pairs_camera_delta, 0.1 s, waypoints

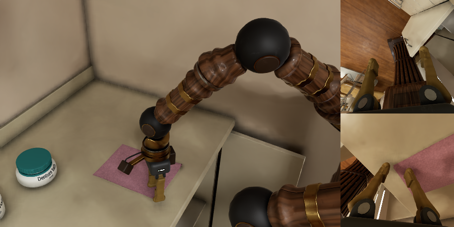R -36 192 943, -2 82 57, -31 -55 78, 37. L 111 304 609, -1 82 57, -32 -55 77, 100. Camera 1631, 2 -82 -58

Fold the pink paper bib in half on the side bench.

R: position x=+0 y=+10 z=+7 rotation rx=-0.3 ry=-0.2 rz=-0.2 | L: position x=+0 y=-1 z=+0 rotation rx=+0.0 ry=+0.0 rz=+0.1
